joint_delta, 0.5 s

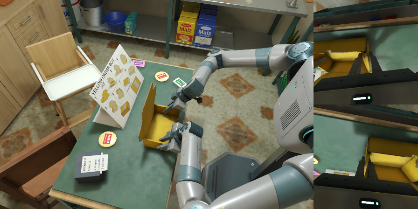R joints 54 28 -70 115 32 -95 72, 626 -92 49, 50 1 -86, -1 100 0, 9. L joints 75 38 -98 122 41 -74 95, 600 120 54, 49 -12 -87, -1 99 -14, 29. Torso joints 737. Base. Camera 524 606 1004, 13 -60 -79, -97 -24 2

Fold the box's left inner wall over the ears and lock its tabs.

R501499499500500496499491 L522451467493495415507499 B500500500
